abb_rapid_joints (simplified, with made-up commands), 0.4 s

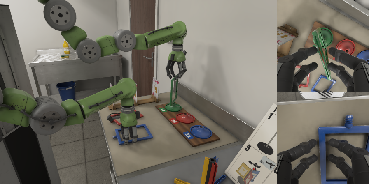R joints -53 4 34 59 140 120 74, 350 164 24, -1 0 -100, -48 88 0, 23, tips 18 -20 146, 18 20 146, -18 18 147, -18 -20 146. L joints 35 32 57 13 46 -129 157, 542 523 221, 0 -1 -100, 83 -56 0, 21, tips 18 18 147, 18 -19 147, -18 -19 147, -18 19 147. Torso joints 822. Base. Camera 540 -463 541, -20 90 -40, 98 21 -2
T_ROB_R: MoveAbsJ [-53.3,3.7,34.2,58.8,139.5,119.5,73.8], v10, fine, tool0;
T_ROB_R: g_MoveTo 23.2;
T_ROB_R: Set_thumb [18.4,-19.7,146.3];
T_ROB_R: Set_index [18.4,19.5,146.5];
T_ROB_R: Set_middle [-18.4,18.0,146.9];
T_ROB_R: Set_ring [-18.4,-19.9,146.4];
T_ROB_L: MoveAbsJ [35.2,31.8,57.1,13.4,46.2,-128.5,157.1], v10, fine, tool0;
T_ROB_L: g_MoveTo 21.2;
T_ROB_L: Set_thumb [18.1,18.4,146.6];
T_ROB_L: Set_index [18.4,-18.8,146.6];
T_ROB_L: Set_middle [-18.4,-18.9,146.7];
T_ROB_L: Set_ring [-18.4,18.8,146.6];
Set_torso [822.2];
Set_base [0.0,0.0,0.0];

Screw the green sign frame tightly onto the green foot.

T_ROB_R: MoveAbsJ [-53.3,4.5,32.3,58.1,141.0,116.8,75.2], v30, fine, tool0;
T_ROB_R: g_MoveTo 9.2;
T_ROB_R: Set_thumb [18.4,-12.9,146.3];
T_ROB_R: Set_index [18.4,11.4,146.5];
T_ROB_R: Set_middle [-18.4,9.5,146.5];
T_ROB_R: Set_ring [-18.4,-12.1,146.5];
T_ROB_L: MoveAbsJ [35.2,31.7,56.1,14.3,45.9,-128.0,153.8], v20, fine, tool0;
T_ROB_L: g_MoveTo 5.8;
T_ROB_L: Set_thumb [18.1,9.9,146.6];
T_ROB_L: Set_index [18.4,-10.9,146.7];
T_ROB_L: Set_middle [-18.4,-10.8,146.7];
T_ROB_L: Set_ring [-18.4,10.9,146.7];
Set_base [0.1,0.0,0.0];
